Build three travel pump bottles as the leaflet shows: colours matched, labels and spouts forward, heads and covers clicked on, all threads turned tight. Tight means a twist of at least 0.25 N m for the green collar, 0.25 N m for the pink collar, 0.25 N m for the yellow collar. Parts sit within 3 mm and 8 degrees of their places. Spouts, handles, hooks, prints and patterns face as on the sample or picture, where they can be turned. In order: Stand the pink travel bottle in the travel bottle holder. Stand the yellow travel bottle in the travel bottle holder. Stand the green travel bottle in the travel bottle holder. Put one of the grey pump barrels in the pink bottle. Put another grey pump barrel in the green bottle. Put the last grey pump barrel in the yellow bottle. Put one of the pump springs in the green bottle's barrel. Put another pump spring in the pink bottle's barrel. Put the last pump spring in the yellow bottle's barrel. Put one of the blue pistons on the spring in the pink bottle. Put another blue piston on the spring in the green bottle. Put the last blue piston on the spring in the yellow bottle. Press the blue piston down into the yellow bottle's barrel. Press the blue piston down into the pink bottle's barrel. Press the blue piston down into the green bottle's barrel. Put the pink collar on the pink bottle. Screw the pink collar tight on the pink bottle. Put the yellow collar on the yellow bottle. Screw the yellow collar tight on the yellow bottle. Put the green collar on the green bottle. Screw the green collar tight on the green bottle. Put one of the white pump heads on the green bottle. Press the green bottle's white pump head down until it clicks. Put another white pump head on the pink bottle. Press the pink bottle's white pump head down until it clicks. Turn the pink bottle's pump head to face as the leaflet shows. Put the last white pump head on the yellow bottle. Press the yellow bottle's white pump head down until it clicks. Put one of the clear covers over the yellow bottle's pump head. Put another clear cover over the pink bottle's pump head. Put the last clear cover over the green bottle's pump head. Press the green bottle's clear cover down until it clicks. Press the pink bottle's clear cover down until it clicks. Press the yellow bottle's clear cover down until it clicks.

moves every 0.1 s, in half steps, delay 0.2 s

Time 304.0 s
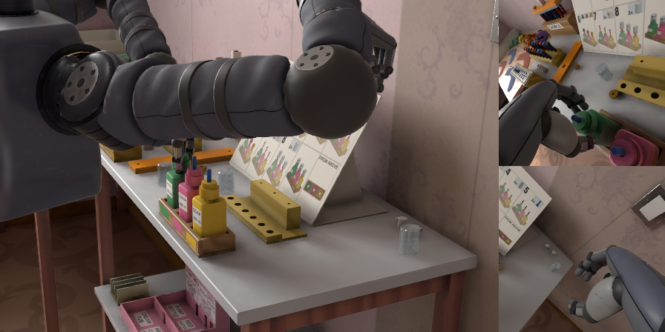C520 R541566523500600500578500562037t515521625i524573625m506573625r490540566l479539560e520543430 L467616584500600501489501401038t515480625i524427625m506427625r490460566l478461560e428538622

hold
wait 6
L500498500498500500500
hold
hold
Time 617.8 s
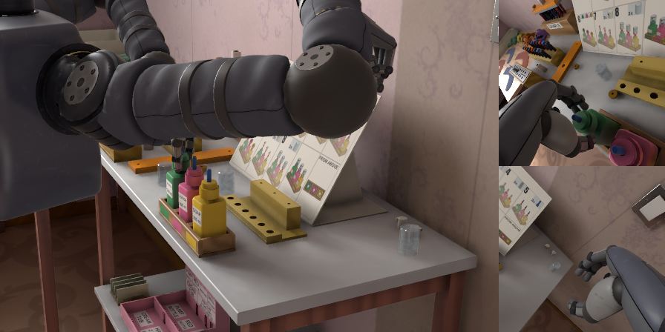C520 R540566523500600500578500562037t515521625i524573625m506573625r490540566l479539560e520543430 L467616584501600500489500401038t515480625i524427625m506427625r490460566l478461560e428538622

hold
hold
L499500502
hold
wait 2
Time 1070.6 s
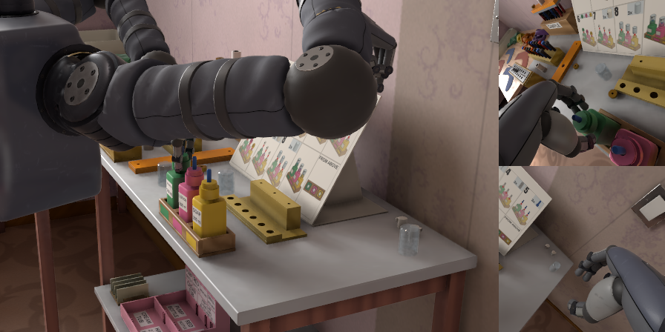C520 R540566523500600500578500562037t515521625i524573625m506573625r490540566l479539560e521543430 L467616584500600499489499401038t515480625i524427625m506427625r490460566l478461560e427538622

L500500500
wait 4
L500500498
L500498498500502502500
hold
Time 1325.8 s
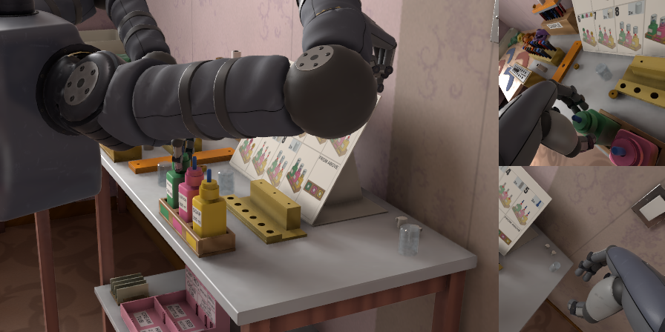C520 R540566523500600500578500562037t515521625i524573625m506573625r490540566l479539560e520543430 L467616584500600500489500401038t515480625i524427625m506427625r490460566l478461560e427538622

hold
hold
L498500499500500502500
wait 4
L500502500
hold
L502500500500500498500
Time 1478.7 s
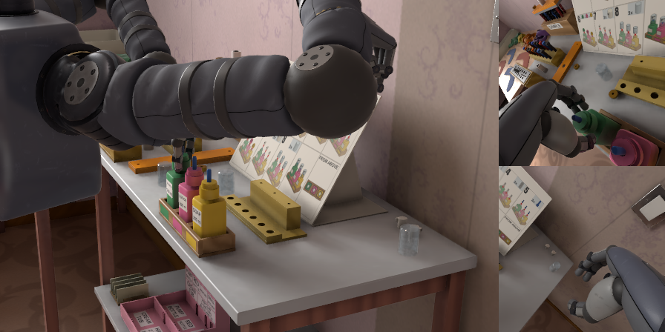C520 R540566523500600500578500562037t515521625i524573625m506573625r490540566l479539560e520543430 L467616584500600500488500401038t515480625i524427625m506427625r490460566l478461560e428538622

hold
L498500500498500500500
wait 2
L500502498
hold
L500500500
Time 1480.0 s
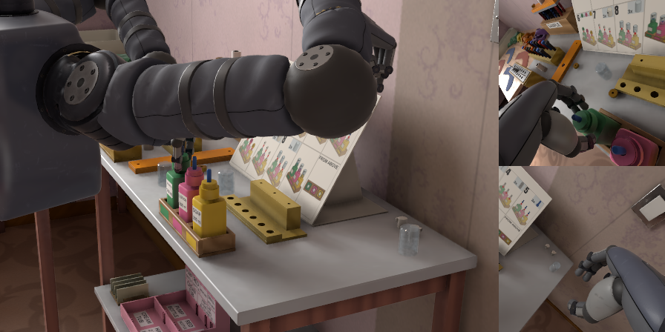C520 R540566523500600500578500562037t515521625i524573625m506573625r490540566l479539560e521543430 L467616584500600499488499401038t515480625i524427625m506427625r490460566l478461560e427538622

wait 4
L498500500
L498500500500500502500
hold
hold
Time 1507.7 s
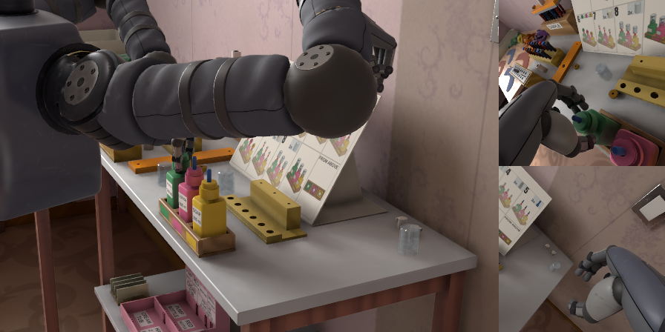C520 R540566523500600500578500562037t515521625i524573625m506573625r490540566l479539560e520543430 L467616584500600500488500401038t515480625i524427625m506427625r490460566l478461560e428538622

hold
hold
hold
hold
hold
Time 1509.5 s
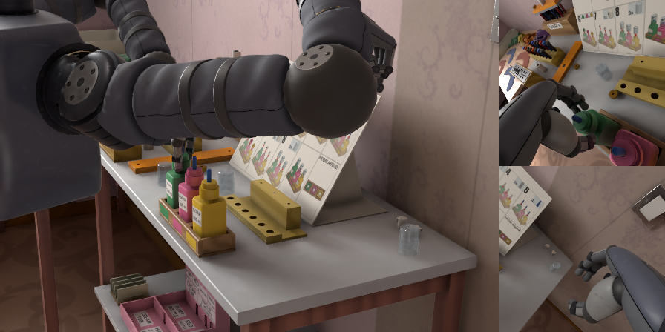C520 R540566523500600500578500562037t515521625i524573625m506573625r490540566l479539560e520543430 L467616584500600500489500401038t515480625i524427625m506427625r490460566l478461560e428538622

hold
L500500498498502500500
hold
L500500500500500500500
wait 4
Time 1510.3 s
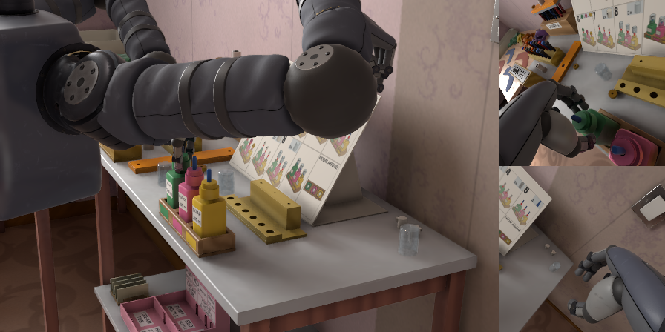C520 R540566523500600500578500562037t515521625i524573625m506573625r490540566l479539560e520543430 L467616584500600500488500401038t515480625i524427625m506427625r490460566l478461560e428538622

hold
L498498500
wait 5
L500502500
L500502500500498500500
hold
hold
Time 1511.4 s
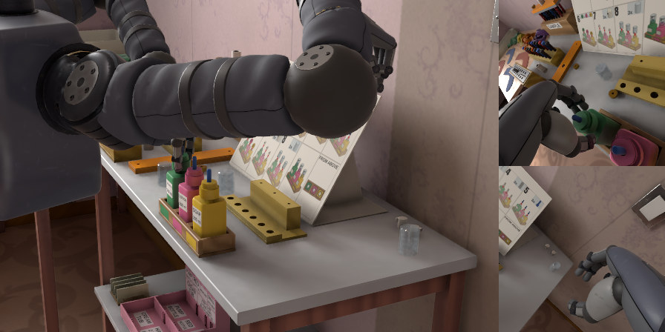C520 R540566523500600500578500562037t515521625i524573625m506573625r490540566l479539560e520543430 L467616584500600500488500401038t515480625i524427625m506427625r490460566l478461560e427538622

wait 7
L500498500500502500500
hold
hold
hold
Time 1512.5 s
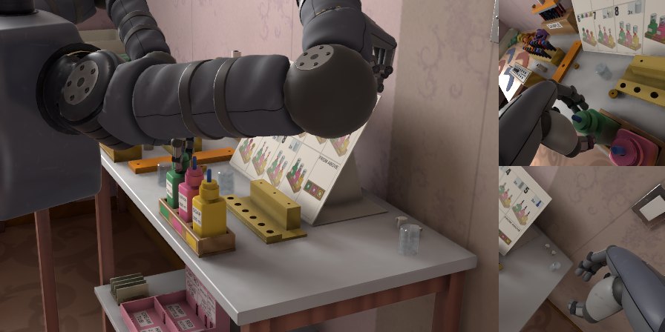C520 R540566523500600500578500562037t515521625i524573625m506573625r490540566l479539560e520543430 L467616584500600500488500401038t515480625i524427625m506427625r490460566l478461560e428538622

hold
hold
L500500500502500500500
L500502500
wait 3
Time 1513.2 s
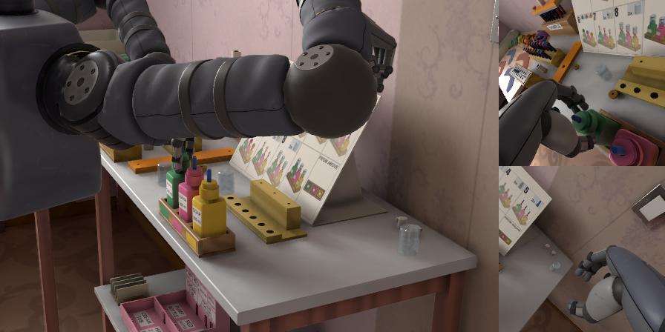C520 R540566523500600500578500562037t515521625i524573625m506573625r490540566l479539560e520543430 L467616584500600501488501401038t515480625i524427625m506427625r490460566l478461560e428538622

hold
hold
L498498500
L498498500498498500500
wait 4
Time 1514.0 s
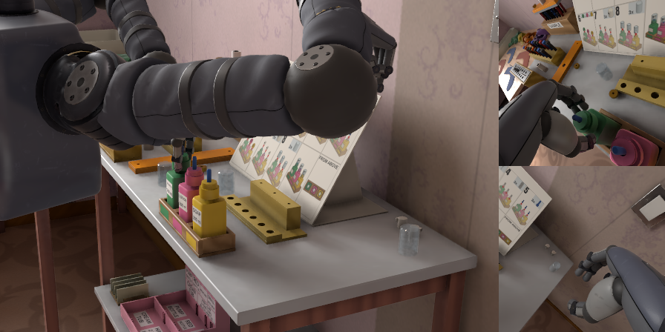C520 R540566523500600500578500562037t515521625i524573625m506573625r490540566l479539560e520543430 L467616584500600500489500401038t515480625i524427625m506427625r490460566l478461560e428538622

hold
L500500502500502500500
hold
L500500500
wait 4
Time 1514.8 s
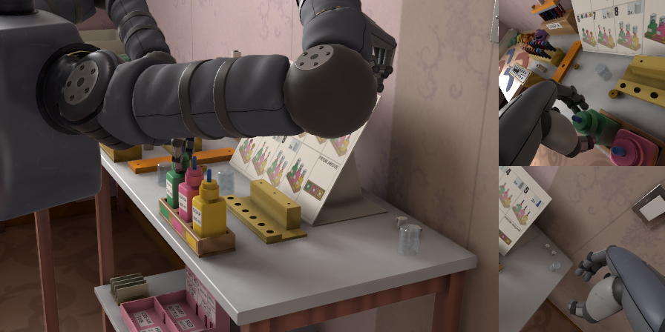C520 R540566523500600500578500562037t515521625i524573625m506573625r490540566l479539560e520543430 L467616584500600500488500401038t515480625i524427625m506427625r490460566l478461560e427538622

hold
L500500498
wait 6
L499500502500498500500
hold
hold
L500500500
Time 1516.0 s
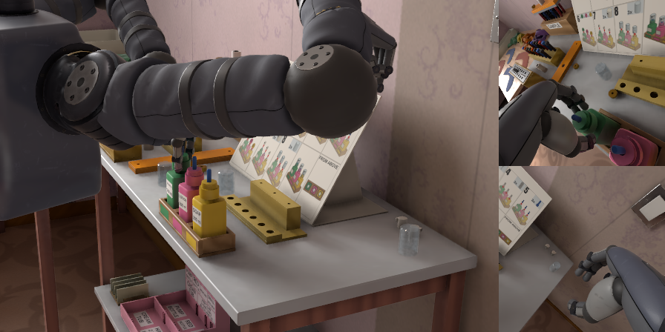C520 R540566523500600500578500562037t515521625i524573625m506573625r490540566l479539560e520543430 L467616584500600500489500401038t515480625i524427625m506427625r490460566l478461560e428538622

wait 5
L501500498501502498500
hold
L500500500500500500500
hold
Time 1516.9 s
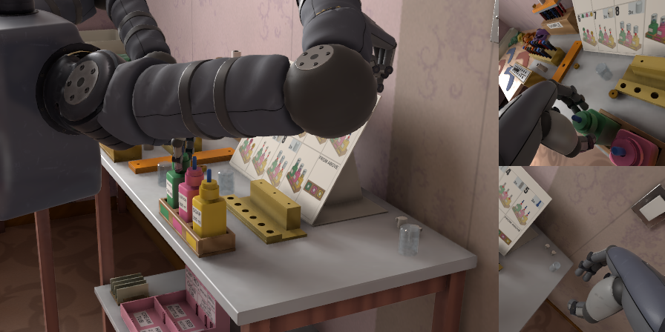C520 R540566523500600500578500562037t515521625i524573625m506573625r490540566l479539560e520543430 L467616584500600500488500401038t515480625i524427625m506427625r490460566l478461560e428538622

hold
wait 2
L498498500
hold
hold
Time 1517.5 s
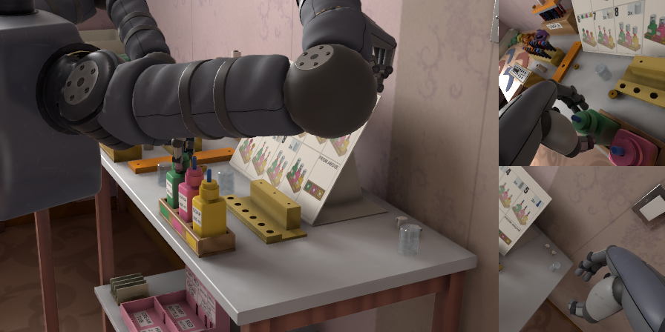C520 R540566523500600500578500562037t515521625i524573625m506573625r490540566l479539560e520543430 L467616584500600500488500401038t515480625i524427625m506427625r490460566l478461560e428538622

hold
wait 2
L500500500500500502500
hold
hold
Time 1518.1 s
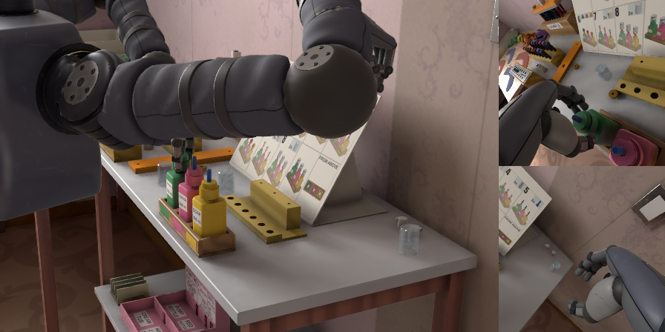C520 R540566523500600500578500562037t515521625i524573625m506573625r490540566l479539560e520543430 L467616584500600500488500401038t515480625i524427625m506427625r490460566l478461560e428538622

hold
L498500500498500500500
hold
L500502498
hold
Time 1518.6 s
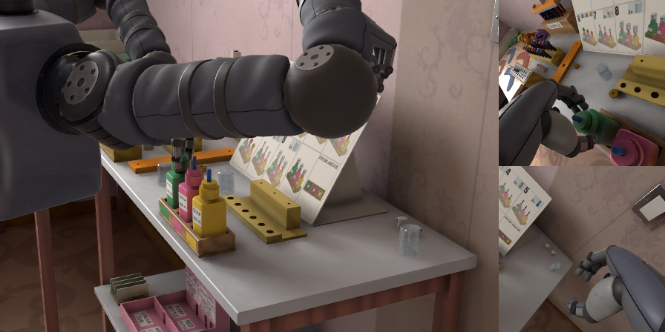C520 R540566523500600500578500562037t515521625i524573625m506573625r490540566l479539560e520543430 L467616584499600500489500401038t515480625i524427625m506427625r490460566l478461560e428538622

L500500500
hold
hold
hold
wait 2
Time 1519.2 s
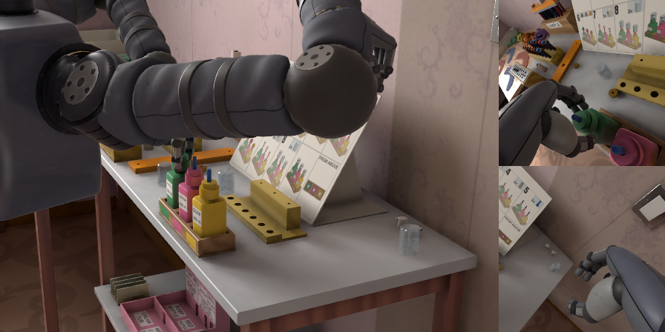C520 R540566523500600500578500562037t515521625i524573625m506573625r490540566l479539560e520543430 L467616584499600500489499401038t515480625i524427625m506427625r490460566l478461560e428538622

L500498502501500498500
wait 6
L500502498
Le501494498
hold
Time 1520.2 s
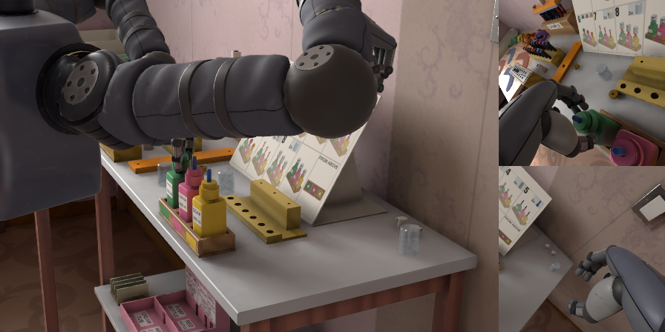C520 R540566523500600500578500562037t515521625i524573625m506573625r490540566l479539560e520543430 L467616584500600500489500401038t515480625i524427625m506427625r490460566l478461560e427538622

hold
hold
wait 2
L500498500499500502500
hold
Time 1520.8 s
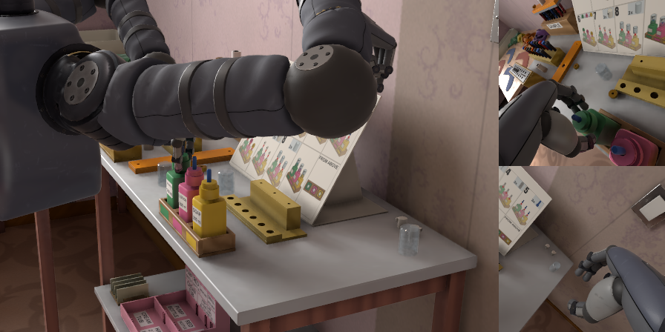C520 R540566523500600500578500562037t515521625i524573625m506573625r490540566l479539560e520543430 L467616584500600500488500401038t515480625i524427625m506427625r490460566l478461560e428537622

hold
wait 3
L500500500502500500500
hold
hold
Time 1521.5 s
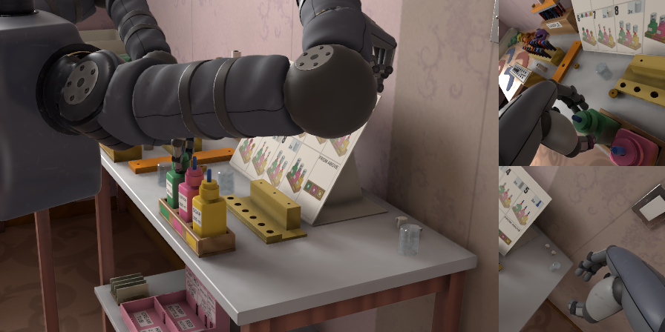C520 R540566523500600500578500562037t515521625i524573625m506573625r490540566l479539560e521543430 L467616584499600499489499401038t515480625i524427625m506427625r490460566l478461560e428537622

hold
hold
L498500500500500498500
hold
hold
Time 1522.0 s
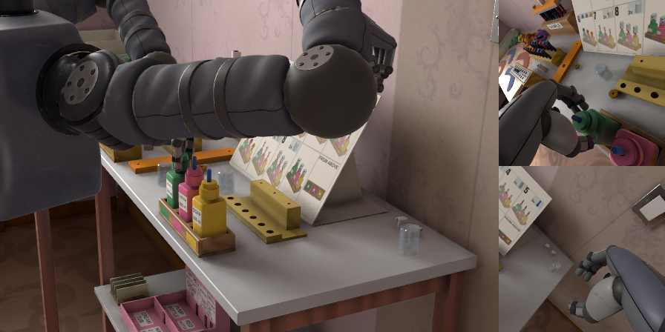C520 R540566523500600500578500562037t515521625i524573625m506573625r490540566l479539560e520543430 L467616584500600500489500401038t515480625i524427625m506427625r490460566l478461560e428537622

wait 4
L502502500
hold
L500500500
hold
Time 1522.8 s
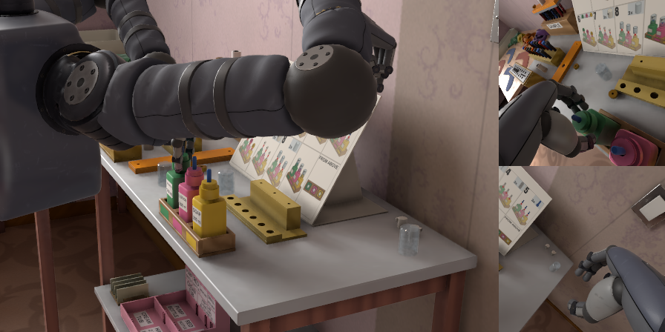C520 R540566523500600500578500562037t515521625i524573625m506573625r490540566l479539560e520543430 L467616584500600500489500401038t515480625i524427625m506427625r490460566l478461560e428537622

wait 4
L498498500
hold
hold
hold
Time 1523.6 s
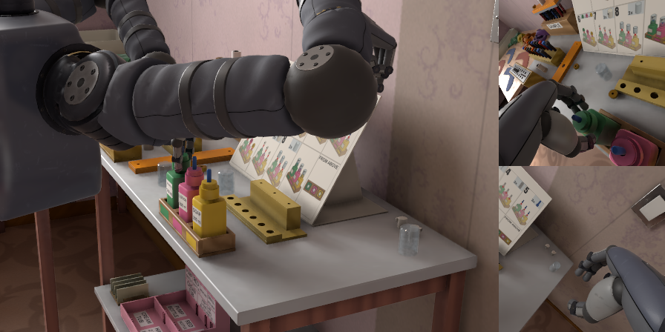C520 R540566523500600500578500562037t515521625i524573625m506573625r490540566l479539560e520543430 L467616584500600500489500401038t515480625i524427625m506427625r490460566l478461560e428537622

hold
hold
L500500500500500502500
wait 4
L500500500
hold
hold
L500502500
hold
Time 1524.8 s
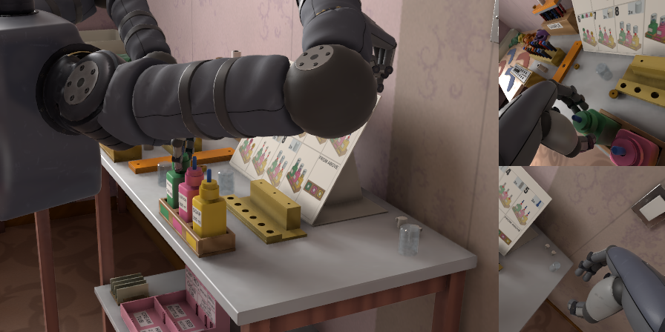C520 R540566523500600500578500562037t515521625i524573625m506573625r490540566l479539560e520543430 L467616584499600500489500401038t515480625i524427625m506427625r490460566l478461560e428537622

L500500500498500499500
hold
L500500500
hold
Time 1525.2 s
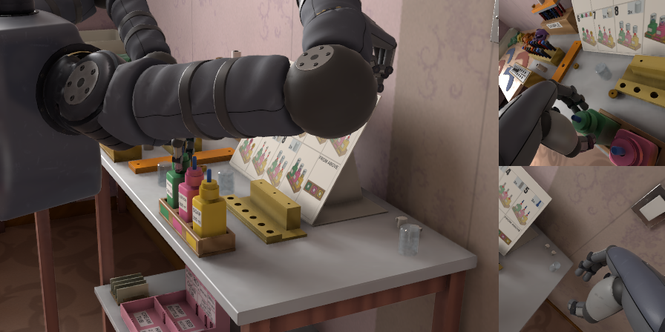C520 R541566523500600500578500562037t515521625i524573625m506573625r490540566l479539560e520543430 L467616584500600499489499401038t515480625i524427625m506427625r490460566l478461560e428538622

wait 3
L500500500502500500500
L500498500
hold
hold
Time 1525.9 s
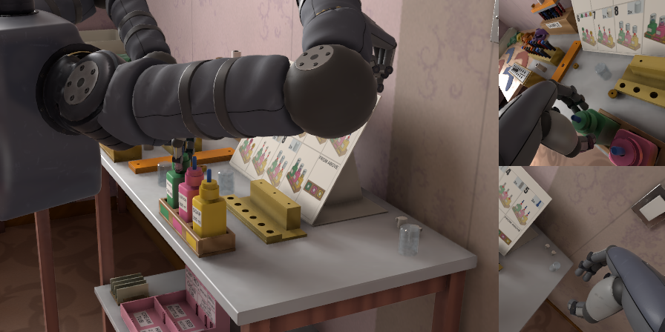C520 R540566523500600500578500562037t515521625i524573625m506573625r490540566l479539560e520543430 L467616584500600500488500401038t515480625i524427625m506427625r490460566l478461560e428538622

hold
hold
hold
L498500500
hold
L498500500
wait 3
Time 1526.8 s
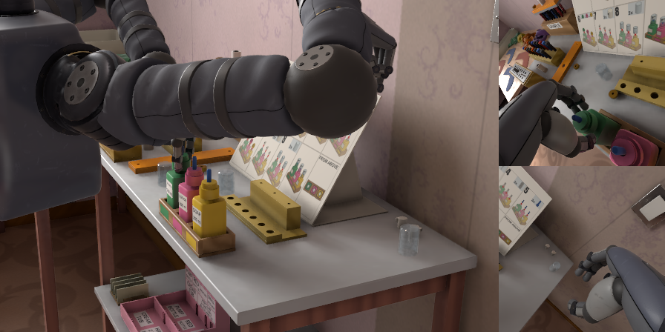C520 R540566523500600500578500562037t515521625i524573625m506573625r490540566l479539560e520543430 L467616584500600500489500401038t515480625i524427625m506427625r490460566l478461560e428537622

hold
hold
hold
L500500500500500502500
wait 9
L500500498500500498500
hold
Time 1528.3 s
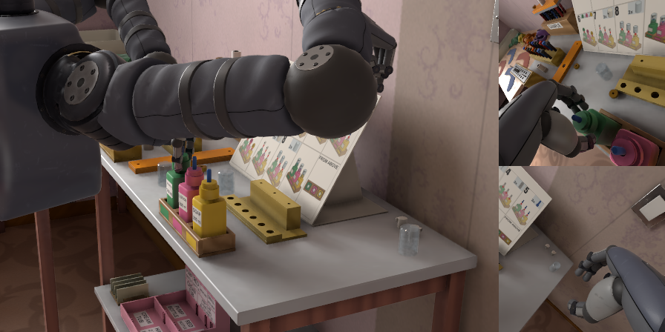C520 R540566523500600500578500562037t515521625i524573625m506573625r490540566l479539560e520543430 L467616584499600500489500401038t515480625i524427625m506427625r490460566l478461560e428537622

L500500500
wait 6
L500500502498500500500
hold
hold
